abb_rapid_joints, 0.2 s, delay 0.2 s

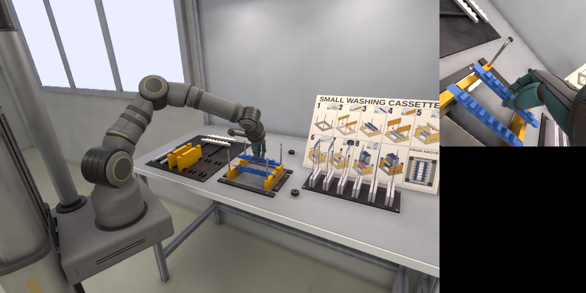R joints 148 -50 120 92 84 57 -80, 575 -26 64, -8 0 -100, 92 39 -7, 11, tips 13 28 106, 18 52 106, 4 52 105. Torso joints 515. Base. Camera -5 -675 502, 49 78 -40, 82 -56 -8
MoveAbsJ [147.8,-50.4,119.8,92.4,83.7,56.6,-79.9], vmax, fine, tool0;
g_MoveTo 11.4;
Set_thumb [13.3,28.4,106.0];
Set_index [18.4,52.4,105.9];
Set_middle [4.0,52.4,105.4];
Set_torso [514.8];
Set_base [0.0,0.0,0.0];

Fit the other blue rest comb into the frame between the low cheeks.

MoveAbsJ [146.6,-53.3,117.8,93.0,87.5,57.7,-81.4], vmax, fine, tool0;
g_MoveTo 0.0;
Set_thumb [13.9,51.8,97.5];
Set_index [17.3,39.5,101.5];
Set_middle [4.1,41.8,100.7];
